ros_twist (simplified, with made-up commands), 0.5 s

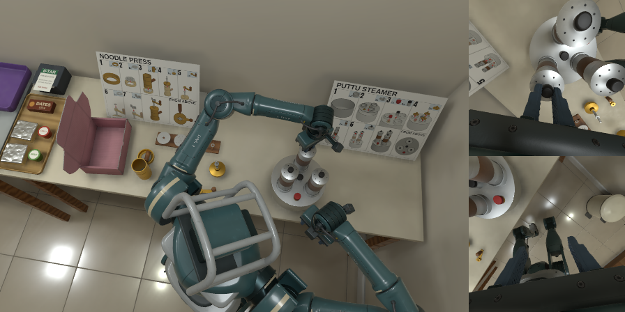R 280 -162 301, -1 1 -100, -9 -100 -1, 67. L 498 33 285, 0 0 -100, -97 25 0, 18. Base. Camera -25 -127 1395, 27 27 -93, 70 -71 0

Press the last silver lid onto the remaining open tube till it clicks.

right_twist: {linear: {x: 0.000, y: 0.000, z: 0.000}, angular: {x: 0.00, y: 0.00, z: 0.00}}
right_gripper: {position: 0.067}
left_twist: {linear: {x: 0.001, y: 0.000, z: -0.024}, angular: {x: 0.00, y: -0.01, z: 0.00}}
left_gripper: {position: 0.000}
cmd_vel: {linear: {x: 0.000, y: 0.000}, angular: {z: 0.000}}
